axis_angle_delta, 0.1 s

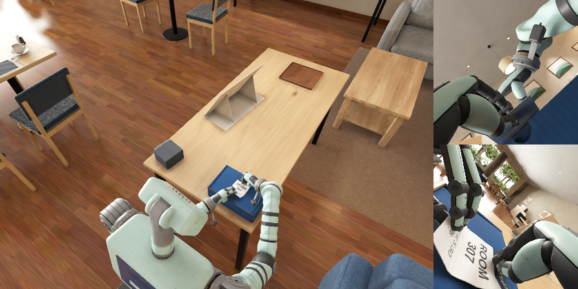R 583 1 94, 15 40 -90, 32 85 43, 0, tips 10 37 102, 18 39 104, 4 42 105. L 502 6 102, 83 -31 -47, -44 16 -88, 0, tips 13 -35 104, 17 -44 105, 4 -43 104. Base. Camera -69 -302 1195, 53 38 -76, 57 -82 -1

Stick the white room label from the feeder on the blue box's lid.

right position: -1.3 0.1 -0.7; rotation: -0.35 0.91 0.22 0.4; thumb: 0.3 1.1 -0.4; index: -0.1 -0.6 -0.4; middle: 0.0 -0.5 -0.3
left position: 0.1 0.0 0.0; rotation: 0.73 0.68 0.07 0.1; thumb: 0.1 -1.0 -0.3; index: 0.0 0.9 -0.4; middle: -0.1 0.2 -0.1
base: 0.0 0.0 0.0
